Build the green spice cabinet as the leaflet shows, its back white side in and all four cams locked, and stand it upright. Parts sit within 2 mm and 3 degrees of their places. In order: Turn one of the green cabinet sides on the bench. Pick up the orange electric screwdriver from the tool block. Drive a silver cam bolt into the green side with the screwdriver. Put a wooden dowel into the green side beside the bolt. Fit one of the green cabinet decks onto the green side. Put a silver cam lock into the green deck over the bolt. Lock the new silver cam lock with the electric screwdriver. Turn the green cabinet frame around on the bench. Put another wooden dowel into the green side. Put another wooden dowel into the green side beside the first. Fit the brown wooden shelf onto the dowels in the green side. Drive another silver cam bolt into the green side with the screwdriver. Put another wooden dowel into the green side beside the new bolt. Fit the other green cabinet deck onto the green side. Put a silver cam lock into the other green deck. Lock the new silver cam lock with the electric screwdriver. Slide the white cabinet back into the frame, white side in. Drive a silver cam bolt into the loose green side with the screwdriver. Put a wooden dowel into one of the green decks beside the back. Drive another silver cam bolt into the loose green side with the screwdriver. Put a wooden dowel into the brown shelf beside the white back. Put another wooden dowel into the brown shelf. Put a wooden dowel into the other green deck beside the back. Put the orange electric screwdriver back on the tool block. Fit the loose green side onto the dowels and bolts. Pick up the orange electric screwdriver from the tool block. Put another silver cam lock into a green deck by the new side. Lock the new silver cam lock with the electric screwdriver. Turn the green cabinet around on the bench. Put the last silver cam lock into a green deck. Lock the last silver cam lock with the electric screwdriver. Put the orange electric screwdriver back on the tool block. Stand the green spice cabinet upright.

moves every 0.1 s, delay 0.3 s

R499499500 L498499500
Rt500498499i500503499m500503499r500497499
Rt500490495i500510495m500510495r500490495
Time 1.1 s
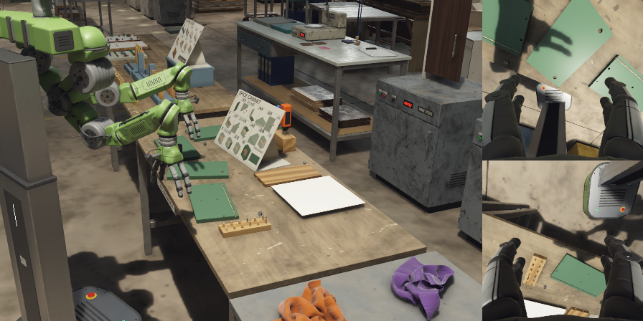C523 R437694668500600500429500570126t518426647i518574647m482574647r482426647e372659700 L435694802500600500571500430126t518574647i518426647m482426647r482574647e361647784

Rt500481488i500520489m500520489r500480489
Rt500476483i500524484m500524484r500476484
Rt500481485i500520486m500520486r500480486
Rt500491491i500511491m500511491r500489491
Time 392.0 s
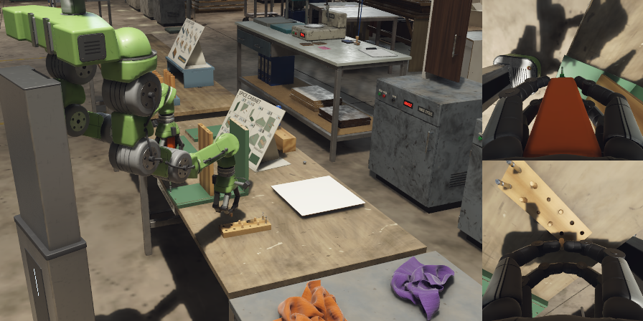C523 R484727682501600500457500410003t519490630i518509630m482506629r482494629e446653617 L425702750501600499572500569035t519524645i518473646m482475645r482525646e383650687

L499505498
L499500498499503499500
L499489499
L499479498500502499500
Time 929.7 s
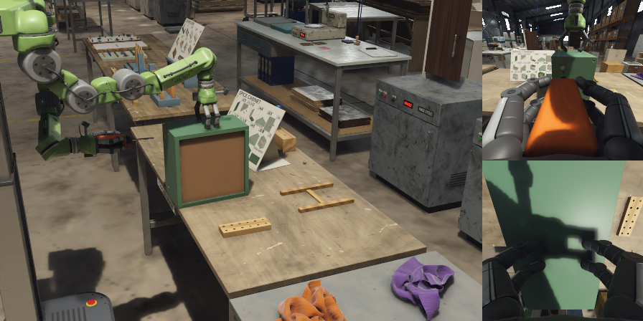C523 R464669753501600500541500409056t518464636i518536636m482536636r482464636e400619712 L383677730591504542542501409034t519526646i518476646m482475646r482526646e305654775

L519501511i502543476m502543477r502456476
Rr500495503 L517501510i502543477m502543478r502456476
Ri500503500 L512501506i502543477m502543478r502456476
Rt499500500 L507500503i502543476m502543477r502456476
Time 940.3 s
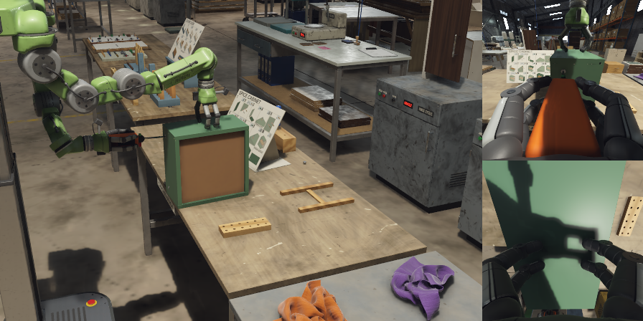C523 R464669753501600500541500409056t518464636i518536636m482536636r482463636e400618712 L394678736591505541541501409034t518526646i518476646m482475646r482526646e303655776

Li502542478m502543477r501456475
Li502542479m502543478r501456476
Rr500495503 Li502542478m501543477r501456475
Li501542478m501543477r501456475
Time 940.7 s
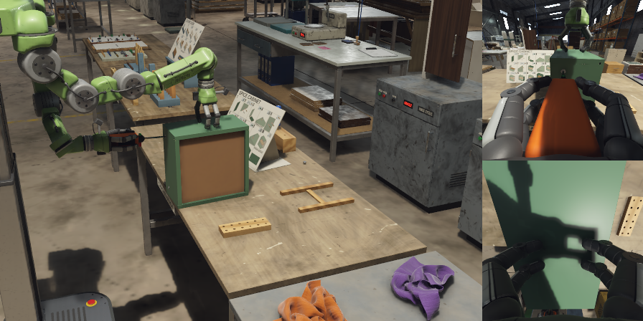C523 R464669753501600500541500409056t519464636i518536636m482537636r482463636e400618712 L394678736591505541541500409034t518526646i518476646m482475646r482526646e303655776

Ri500501500m500504503r500497503 L506501502i501542478m501543477r501456475
L507501503i501542478m501543477r501456475
Rm500503503r500498503 Li501542478m501543477r501456475
Rm500502503r500499503 Li501542478m501542478r501456476
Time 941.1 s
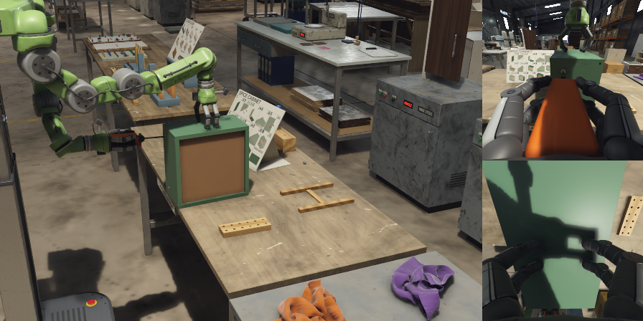C523 R463669753501600500541500409055t519464636i518536636m482539636r482461636e400618712 L394678736591505541541500409034t518526646i518476646m482475646r482526646e303655776

R500517498 Li501542479m501543478r501456476
Rm500501503r500500503 Li501542479m501543478r501456476
Li501542479m501543478r501456476
Rm500500503r500501503 Li501542478m501543478r501456476
Rr500502503 Li501542478m501543478r501456476
Rm500499503 Li501542478m501543478r501456476
Rr500503503 L508500502i501542479m501543478r501456476
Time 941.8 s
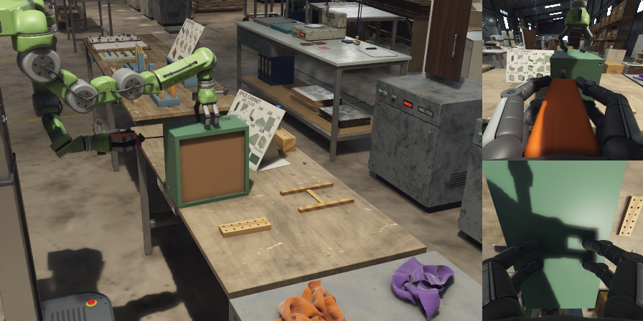C523 R463669753501600500541500409056t519464636i518536636m482539636r482461636e400618712 L394678736591505541541500409034t518526646i518476646m482475646r482526646e303655776

Rm500498503 Li501542479m501543478r501456476
Rr500504503 L507501502i501542478m501543478r501456476
Li501542478m501543478r501456476
Rm500497503r500505502 Li501542478m501543477r501456475
Li501542478m501543478r501456476
Rm500496503r500506502 Li501542478m501543478r501456476
Li501542478m501543478r501456476
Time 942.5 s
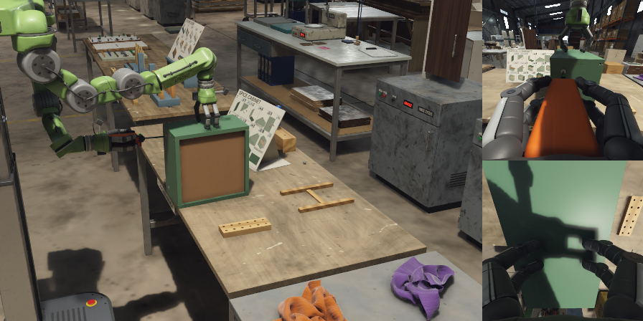C523 R463669753501600500541500409056t519464636i518536636m482539636r482461636e400618712 L394678736591505541541500409034t518526646i518476646m482475646r482526646e303655776

Rm500495502r500507501 L508500503i501542479m501543478r501456476
Li501542479m501543478r501456476
Rm500495502r500507501 L507501502i501542478m501542478r501456476
Rm500495502 Li501542478m501543478r501456476
Rr500506501 Li501542478m501543477r501456475
Rm500494502 Li501542479m501543478r501456476
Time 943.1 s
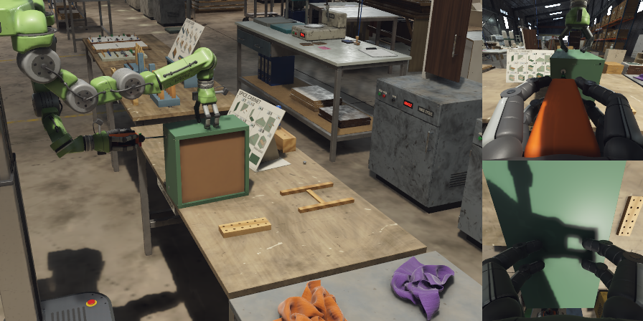C523 R463669753501600500541500409056t519464636i518536636m482538636r482463636e400618712 L394678736591505541541499409034t518526646i518476646m482475646r482526646e303655776

L508500503i501542479m501543478r501456476
Li501542478m501543478r501456476
Li501542478m501542478r501456476
Rm500495502 Li501542478m501543478r501456476
Rr500503502 Li501542479m501543478r501456476
Rr500502502 Li501542479m501543478r501456476
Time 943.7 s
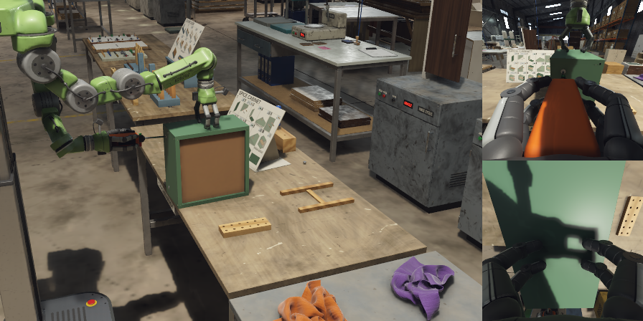C523 R463669753501600500541499409056t519464636i518536636m482536636r482466636e400618712 L394678736591505541541499409034t518526646i518476646m482475646r482526646e303655776

L505501501i501542478m501543478r501456476
L501501499502500501500i501542478m501543478r501456476
R500518500r500501502 L494500495i501542478m501543477r501456475
R500517500 L484499491
Rm500495502r500500502 L480499490501500501500
R500516499t499500501 L484500493
Rr500499502 L492500496
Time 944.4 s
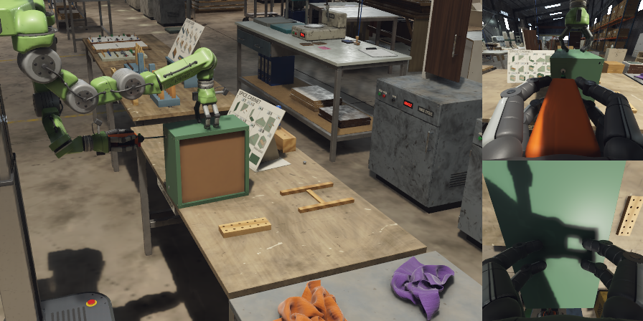C523 R463669753501600500541500409056t519464635i518536636m482536636r482466636e400618712 L393678735591505542542501409034t518526646i518476646m482475646r482526646e303655776

L498500499
Rt500499501i500499500r500498502 L501500500
hold
Ri500500501m500497502r500497502
